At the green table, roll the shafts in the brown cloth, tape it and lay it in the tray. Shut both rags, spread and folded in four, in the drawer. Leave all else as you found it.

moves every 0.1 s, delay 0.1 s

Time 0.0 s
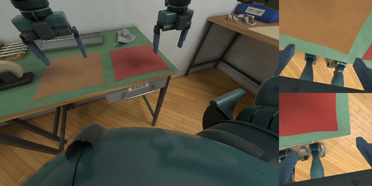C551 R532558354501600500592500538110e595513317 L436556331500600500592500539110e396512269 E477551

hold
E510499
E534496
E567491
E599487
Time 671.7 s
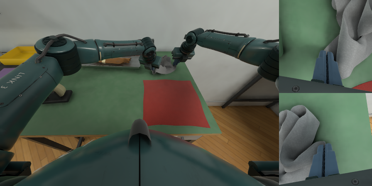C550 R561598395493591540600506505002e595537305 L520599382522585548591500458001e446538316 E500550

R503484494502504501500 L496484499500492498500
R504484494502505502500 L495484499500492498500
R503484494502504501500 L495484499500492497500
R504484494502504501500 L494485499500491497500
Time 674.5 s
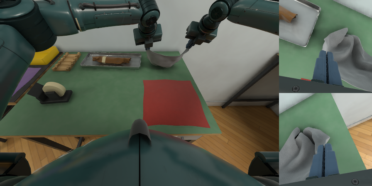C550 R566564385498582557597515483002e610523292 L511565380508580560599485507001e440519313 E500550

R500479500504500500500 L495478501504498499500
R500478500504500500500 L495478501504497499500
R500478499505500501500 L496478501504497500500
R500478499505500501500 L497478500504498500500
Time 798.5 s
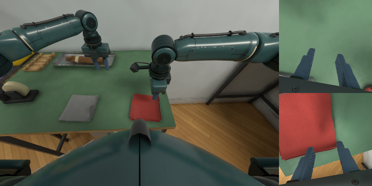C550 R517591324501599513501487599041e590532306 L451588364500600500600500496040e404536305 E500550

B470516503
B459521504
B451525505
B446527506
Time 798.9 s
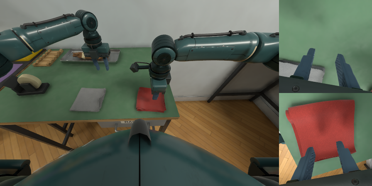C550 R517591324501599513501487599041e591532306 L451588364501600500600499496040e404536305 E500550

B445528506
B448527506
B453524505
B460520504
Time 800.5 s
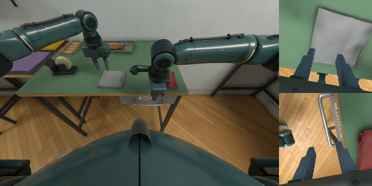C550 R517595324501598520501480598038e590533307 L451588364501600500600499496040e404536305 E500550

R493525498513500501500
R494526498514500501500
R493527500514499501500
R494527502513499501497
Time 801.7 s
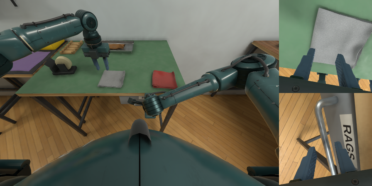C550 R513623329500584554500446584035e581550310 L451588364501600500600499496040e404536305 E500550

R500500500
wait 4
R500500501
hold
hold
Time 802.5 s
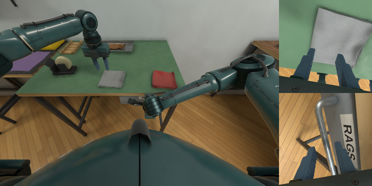C550 R513624329500584554500446584035e581550310 L451588364501600500600499496040e404536305 E500550

hold
R500501502
R500504504500500500497
R500508506
R500511507500500501492
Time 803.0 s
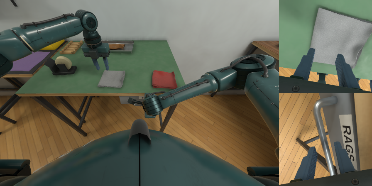C550 R513625331500584554500446584032e581551310 L451588364501600500600499496040e404536305 E500550

R500510507
R500507505
hold
hold
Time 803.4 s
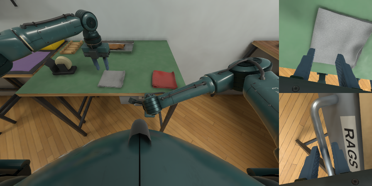C550 R513628333500584554501446584024e581552310 L451588364501600500600499496040e404536305 E500550

R500500500500500500495
hold
hold
hold
hold
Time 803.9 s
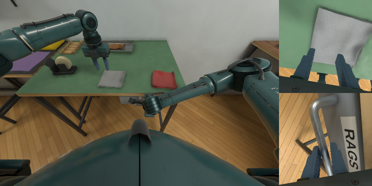C550 R513628333500584554501446584019e581552310 L451588364501600500600499496040e404536305 E500550

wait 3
R500500499
R500500498
R500500497
R500500496
R500500494499500500500
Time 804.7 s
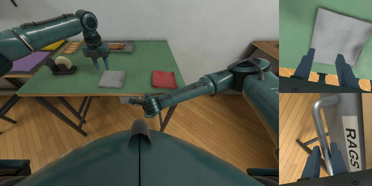C550 R513628332500584554501446584019e581553310 L451588364501600500600499496040e404536305 E500550

R500501493
R500501492
R500501493499500499500
R500501492
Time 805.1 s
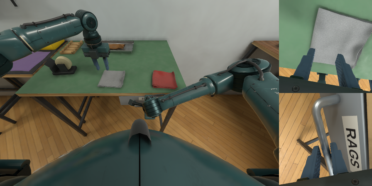C550 R513628330500584554500446584019e581553310 L451588364501600500600499496040e404536305 E500550

R500501493499500500500
R500501493
R500501493498500500500
R500501494
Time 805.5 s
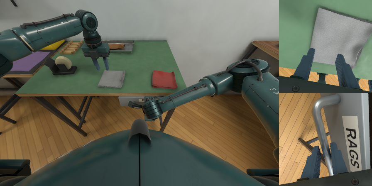C550 R513628327500585552500448585019e581553310 L451588364501600500600499496040e404536305 E500550

R500501495
hold
hold
hold
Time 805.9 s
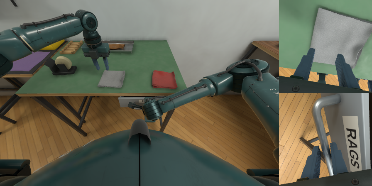C550 R513628326500585552500448585019e581553310 L451588364501600500600499496040e404536305 E500550

R500502497499500500500
R500502493498500500500
R500504488496500500500
R500505484495500500500e500501500
R501505482494500500500e500500500
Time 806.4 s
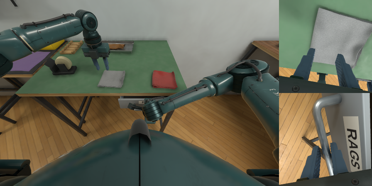C550 R512629322500587549500451587020e581554310 L451588364501600500600499496040e404536305 E500550

R501506480493500500500
R501505480493500500500
R500504480492500500500
R500503480492500500500
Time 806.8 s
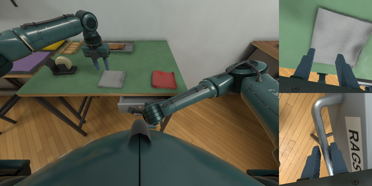C550 R513630315500592540500460592020e581555310 L451588364501600500600499496040e404536305 E500550

R500502480492500501500
R500501481493501501500
R501501481493501500500
R501502481492500500500
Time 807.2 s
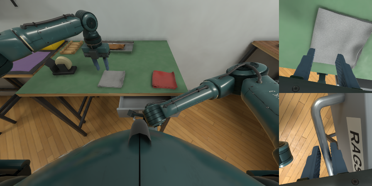C550 R513630307500595530501470595019e581556309 L451588364501600500600499496040e404536305 E500550

R500502482493500500500
R500501486495500500500
R500501491497500500500
R500500496498500500500
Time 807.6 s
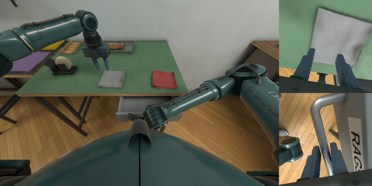C550 R513631301500597523500477597019e582557309 L451588364501600500600499496040e404536305 E500550

hold
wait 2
R500501499
R500501498
R500500496499500500500
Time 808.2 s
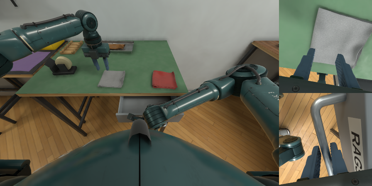C550 R513631300500598522500478598019e582557309 L451588364501600500600499496040e404536305 E500550

R500500494498500500500
R500500493498500500500
R500500493498500500500e498498501
R500501493498500500500
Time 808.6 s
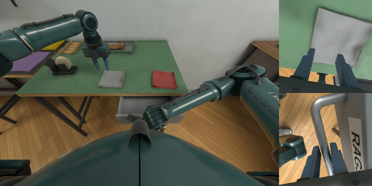C550 R513631298500598520500480598019e581557309 L451588364501600500600499496040e404536305 E500550

R500501493498500500500
R500501492498500500500
R500500492498500500500
R500500493498500500500
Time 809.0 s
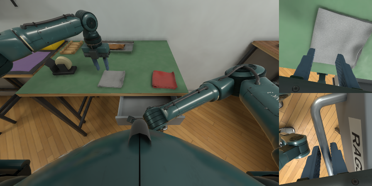C550 R513631295500599517500483599019e581557309 L451588364501600500600499496040e404536305 E500550

R500500493498500500500
R500500493498500500500
R500500492498500500500
R500500493498500500500
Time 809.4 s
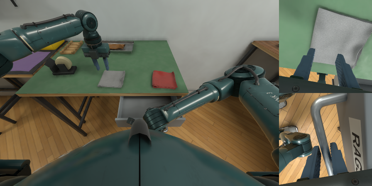C550 R513631293500599514500486599019e581558309 L451588364501600500600499496040e404536305 E500550

R500500493498500500500
R500500493498500500500
R500501493498500500500
R500501493498500500500
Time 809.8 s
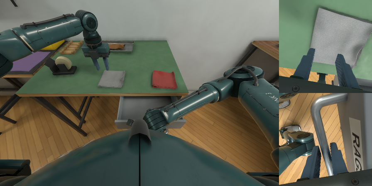C550 R513631290500599512500488599019e581558309 L451588364501600500600499496040e404536305 E500550

R500500492498500500500
R500500492498500500500
R500500493498500500500
R500500493498500500500
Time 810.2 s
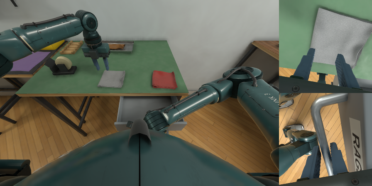C550 R513631287500600509500491600019e580559309 L451588364501600500600499496040e404536305 E500550

R500501493498500500500
R500501493498500500500
R500500493498500500500
R500500493498500500500
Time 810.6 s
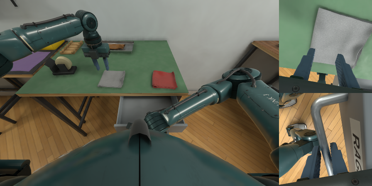C550 R513631285500600506500494600019e580560308 L451588364501600500600499496040e404536305 E500550

R500500493498500500500
R500500494
R500500496
hold
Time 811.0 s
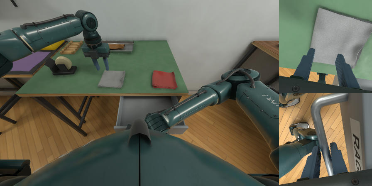C550 R513631283500600504500496600019e580561308 L451588364501600500600499496040e404536305 E500550

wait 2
R500500498499500500500
hold
R500500497499500501500
R500500496498500501500
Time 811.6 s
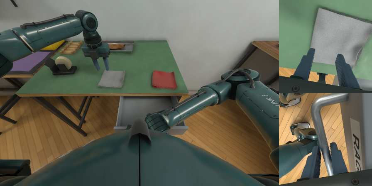C550 R513631282500600503500497600019e580561308 L451588364501600500600499496040e404536305 E500550

R500500494
R500500494498501500500
R500500494
R500500496498500500500
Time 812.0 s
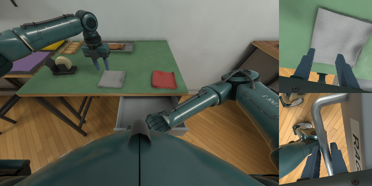C550 R512631280500600501501499600019e580562308 L451588364501600500600499496040e404536305 E500550

hold
hold
R500500500500500500505
R499499501501500500512
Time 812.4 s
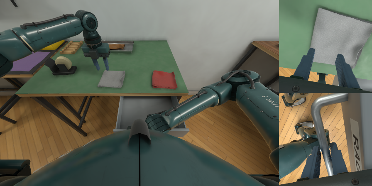C550 R512631279500600499500501600019e581562308 L451588364501600500600499496040e404536305 E500550

R499490502
R500480503501500500503
R501469502
R501462503500501500500e502475505
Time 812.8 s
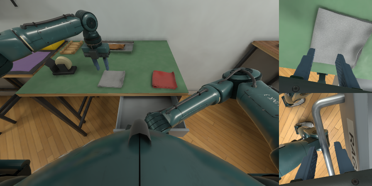C550 R512625280500600500500500600033e581557309 L451588364501600500600499496040e404536305 E500550

R503462511500505500500
R505467520500509499500
R507472528500514499500
R508477533500517500500
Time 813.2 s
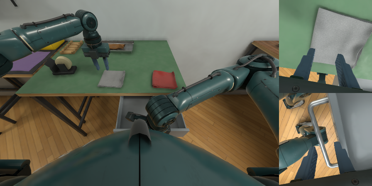C550 R514609286500600500510500600033e586547309 L451588364501600500600499496040e404536305 E500550

R509480536499517500500
R509480537500517500500
R509480536500518500500
R508481535500518500500
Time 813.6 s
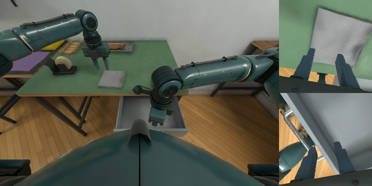C550 R518599301500600500535500593033e593541306 L451588364501600500600499496040e404536305 E500550

R507486531500518500500
R505491528501518500500
R503496524501518500500e499495500
R502498522500518500500e497496501
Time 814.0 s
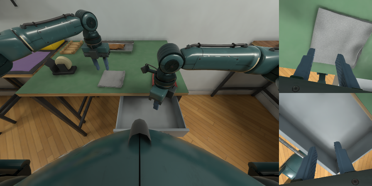C550 R521594314499600500559500580033e595539305 L451588364501600500600499496040e404536305 E500550

R502499522500518500500e497497501
R502500521500518500500
R502499521500518500500
R502498521500517500500
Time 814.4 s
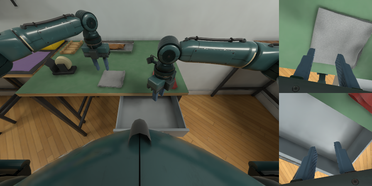C550 R522593324500600500579501561033e594538305 L451587364501600500600499496040e404535305 E500550

R503499522500518500500
R502499522501518500500
R502499521501518500500
R502499521500518500500
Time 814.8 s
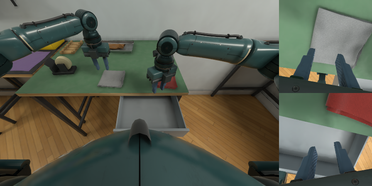C550 R523593333500600500593500538033e592538306 L451587364501600500600499496040e404536305 E500550

R502500522500518500500
R502501523500517499503 L499502500
R501504528500517498500 L496510502500500499500
R500508535500516497500e479499509 L492519504500501497497
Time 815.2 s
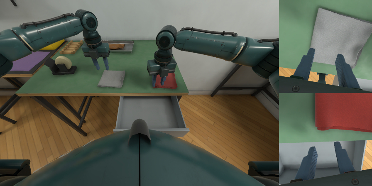C550 R524593343500600500599500512036e588539308 L451588364501600500600499496040e404537305 E500550

R500510538501515496500 L490524506500501496500
R500510536501513496500 L490523505500501496500
R501509527501510497500 L492518504
R501506517501506498500 L495510503500501498500
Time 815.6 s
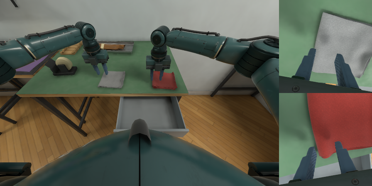C550 R524598359506600499599494490036e578541312 L447599366506600499600494494037e402542304 E500550

R500503508501503499500 L498505501
hold
hold
hold
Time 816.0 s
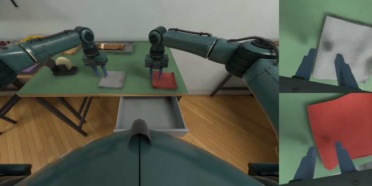C550 R524599362507600499599493486036e576541312 L446601366507600499600493493037e401543304 E500550

hold
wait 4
L501500500
hold
hold
